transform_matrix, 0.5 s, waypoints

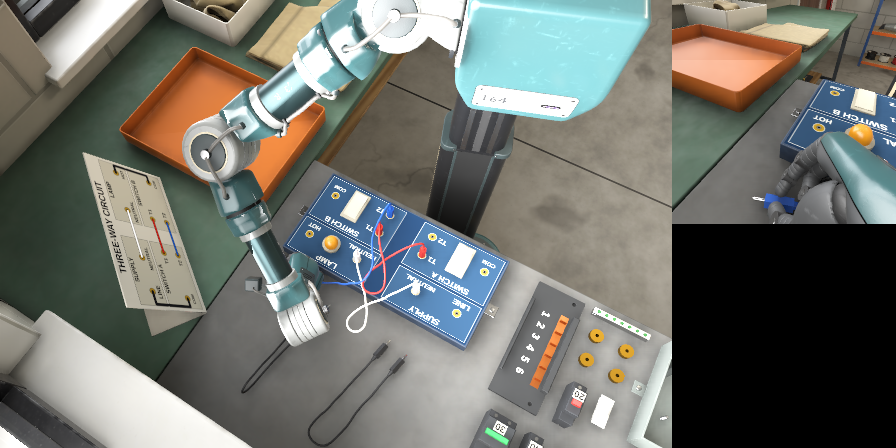R 272 -351 14, -9 -52 -85, -98 18 -1, 0, tips 17 36 120, 18 56 121, 6 44 70, -10 40 62, -21 39 56. Base. Camera 634 -103 1113, -41 -13 -90, -21 98 -5
matrix: -0.158 -0.984 -0.086 0.272 -0.838 0.180 -0.515 -0.351 0.522 -0.010 -0.853 0.014; gripper: 0.000; thumb: 0.017 0.036 0.120; index: 0.018 0.056 0.121; middle: 0.006 0.044 0.070; ring: -0.010 0.040 0.062; little: -0.021 0.039 0.056
base: 0.000 0.000 0.000

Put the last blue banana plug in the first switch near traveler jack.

matrix: -0.105 -0.993 -0.054 0.272 -0.844 0.118 -0.523 -0.347 0.526 -0.010 -0.850 0.014; gripper: 0.022; thumb: 0.015 0.022 0.125; index: 0.015 0.072 0.126; middle: 0.006 0.043 0.074; ring: -0.010 0.040 0.065; little: -0.021 0.040 0.059
